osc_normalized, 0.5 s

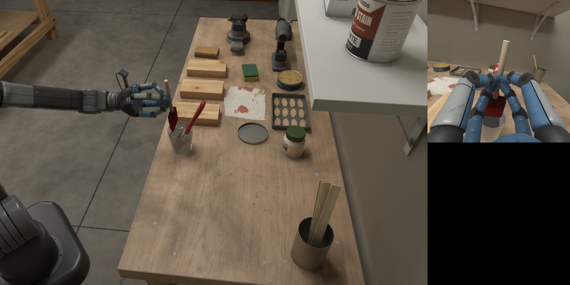R 543 90 203, 71 -70 10, -52 -61 -59, 4, tips 0 -10 143, 11 4 144, 1 11 144, -11 -4 144. Camera 150 -643 821, 44 56 -70, 78 -62 -1

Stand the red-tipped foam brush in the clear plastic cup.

[-0.007, 0.016, -0.254, -0.076, -0.063, 0.001, 1.00, 0.000, 0.000, 0.000, 0.000, 0.000, 0.000, 0.000, 0.000, 0.000, 0.000, 0.000, 0.000]
